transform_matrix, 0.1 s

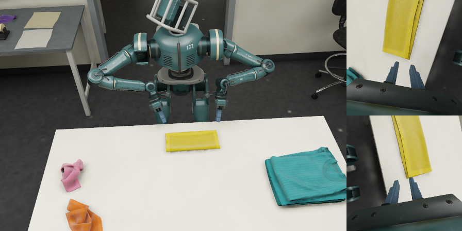R 346 -103 870, 50 34 -80, 85 0 53, 27. L 362 205 872, 54 -14 -83, -84 -1 -54, 29. Base. Camera 1707 -31 2281, -70 -1 -71, 3 100 -4
right matrix: -0.183 0.847 0.500 0.346 0.941 0.004 0.339 -0.103 0.285 0.532 -0.797 0.870; gripper: 0.027
left matrix: -0.068 -0.839 0.540 0.362 -0.990 -0.008 -0.138 0.205 0.120 -0.544 -0.830 0.872; gripper: 0.029
base: 0.000 0.000 0.000

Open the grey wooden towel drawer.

right matrix: -0.184 0.845 0.502 0.345 0.941 0.003 0.339 -0.103 0.285 0.534 -0.796 0.870
left matrix: -0.069 -0.837 0.543 0.362 -0.990 -0.008 -0.138 0.205 0.120 -0.547 -0.829 0.872
base: -0.048 0.003 -0.002
